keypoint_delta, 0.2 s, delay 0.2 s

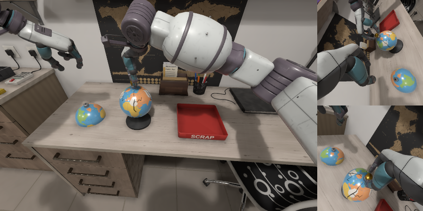R -112 271 516, 1 100 0, -37 1 93, 19, tips 22 31 153, 23 86 155, 9 54 93. L -361 206 510, -16 90 40, -93 0 -36, 26, tips 21 -26 153, 22 -90 154, 9 -54 93. Base. Camera 526, 0 63 78, 100 0 0

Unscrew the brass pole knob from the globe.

R500501501499500503502500495t500502500i500498499m500500500 L500500500496499498504499501t500500500i500500500m500500500 B500500500
